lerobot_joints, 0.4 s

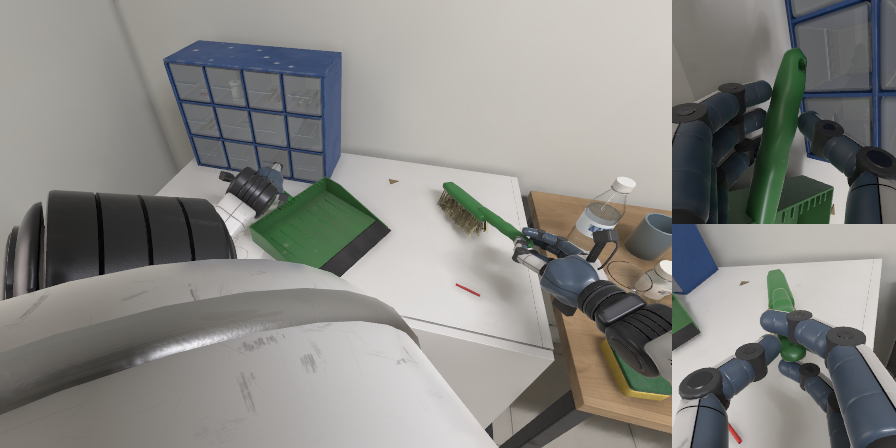R joints 93 -15 35 52 -88 32 127, 644 263 888, 30 92 -24, 93 -35 -15, 16, tips 0 -11 144, 23 -7 141, 0 22 147, -23 1 146. L joints -20 24 -134 114 4 62 16, 321 727 840, 39 73 -56, 60 26 76, 22, tips 0 20 144, 23 -18 146, 0 -20 146, -23 -12 146. Torso joints 201. Camera 120 71 1347, 36 63 -69, 86 -50 0
{"right_j1.pos": 93.3, "right_j2.pos": -15.1, "right_j3.pos": 34.9, "right_j4.pos": 51.5, "right_j5.pos": -87.8, "right_j6.pos": 32.1, "right_j7.pos": 126.5, "right_grip.pos": 13, "right_thumb_x.pos": 0.0, "right_thumb_y.pos": -11.4, "right_thumb_z.pos": 143.6, "right_index_x.pos": 23.0, "right_index_y.pos": -7.1, "right_index_z.pos": 141.4, "right_middle_x.pos": 0.0, "right_middle_y.pos": 22.1, "right_middle_z.pos": 146.9, "right_ring_x.pos": -23.0, "right_ring_y.pos": 1.0, "right_ring_z.pos": 145.6, "left_j1.pos": -20.4, "left_j2.pos": 24.4, "left_j3.pos": -134.2, "left_j4.pos": 114.4, "left_j5.pos": 3.8, "left_j6.pos": 61.6, "left_j7.pos": 15.5, "left_grip.pos": 17, "left_thumb_x.pos": 0.0, "left_thumb_y.pos": 19.8, "left_thumb_z.pos": 143.8, "left_index_x.pos": 23.0, "left_index_y.pos": -18.1, "left_index_z.pos": 146.1, "left_middle_x.pos": 0.0, "left_middle_y.pos": -20.0, "left_middle_z.pos": 146.3, "left_ring_x.pos": -23.0, "left_ring_y.pos": -12.1, "left_ring_z.pos": 145.8, "t1.pos": 200.7}

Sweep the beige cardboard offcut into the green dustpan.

{"right_j1.pos": 99.9, "right_j2.pos": -12.1, "right_j3.pos": 39.3, "right_j4.pos": 59.7, "right_j5.pos": -84.0, "right_j6.pos": 29.5, "right_j7.pos": 119.7, "right_grip.pos": 1, "right_thumb_x.pos": 0.0, "right_thumb_y.pos": 5.8, "right_thumb_z.pos": 134.7, "right_index_x.pos": 23.0, "right_index_y.pos": -7.2, "right_index_z.pos": 141.4, "right_middle_x.pos": 0.0, "right_middle_y.pos": -5.9, "right_middle_z.pos": 135.0, "right_ring_x.pos": -23.0, "right_ring_y.pos": 0.2, "right_ring_z.pos": 145.2, "left_j1.pos": -20.8, "left_j2.pos": 25.8, "left_j3.pos": -131.6, "left_j4.pos": 118.0, "left_j5.pos": 6.9, "left_j6.pos": 64.2, "left_j7.pos": 16.0, "left_grip.pos": 6, "left_thumb_x.pos": 0.0, "left_thumb_y.pos": 14.8, "left_thumb_z.pos": 142.8, "left_index_x.pos": 23.0, "left_index_y.pos": -15.4, "left_index_z.pos": 145.7, "left_middle_x.pos": 0.0, "left_middle_y.pos": -14.8, "left_middle_z.pos": 144.7, "left_ring_x.pos": -23.0, "left_ring_y.pos": -6.4, "left_ring_z.pos": 143.3, "t1.pos": 178.8}
